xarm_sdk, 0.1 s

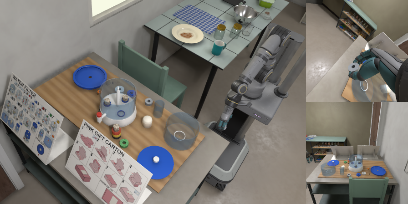R 448 -3 220, 0 14 -99, 100 -8 -1, 26, tips 12 20 104, 20 58 105, 5 59 105. Base. Camera 1409 87 1317, -58 -32 -75, -59 80 11
arm.set_servo_cartesian([448.1, -2.8, 220.5, -179.3, -8.1, 85.3])
arm.set_gripper_position(277)
arm.move_thumb(12.1, 19.8, 104.3)
arm.move_index(19.5, 58.5, 104.8)
arm.move_middle(5.5, 58.7, 104.9)
base.move(0.0, 0.0, 0.0)

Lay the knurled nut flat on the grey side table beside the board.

arm.set_servo_cartesian([449.1, -4.2, 200.8, -179.9, -17.0, 84.0])
arm.set_gripper_position(118)
arm.move_thumb(13.8, 32.5, 101.5)
arm.move_index(18.6, 51.5, 103.1)
arm.move_middle(5.3, 53.2, 103.4)
base.move(0.1, -0.1, 0.0)
